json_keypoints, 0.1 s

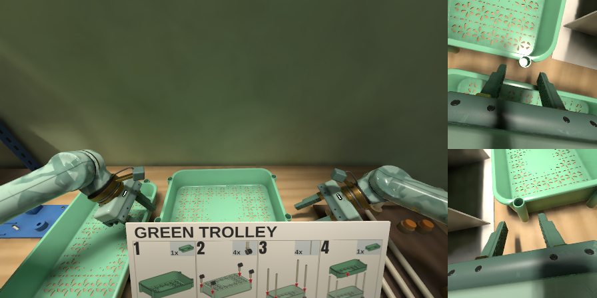R 443 -228 874, -2 77 -64, 100 3 0, 53. L 430 211 887, 1 -43 -90, -100 -3 0, 53. Base. Head 0 38. Camera 179 0 1322, 79 0 -61, 0 -100 0
{"right": {"points": [445.7, -320.1, 950.1, 406.5, -228.7, 873.6, 479.6, -226.7, 873.5]}, "left": {"points": [429.0, 262.5, 994.9, 393.3, 209.8, 886.8, 466.7, 211.7, 886.5]}, "base": [0.0, 0.0, 0.000], "head": [0.001, 0.660]}

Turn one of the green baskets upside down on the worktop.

{"right": {"points": [445.0, -311.1, 943.7, 409.9, -219.6, 867.1, 475.0, -217.9, 867.0]}, "left": {"points": [428.4, 258.4, 985.5, 396.7, 205.8, 877.3, 462.1, 207.6, 877.1]}, "base": [-0.1, 0.0, 0.000]}
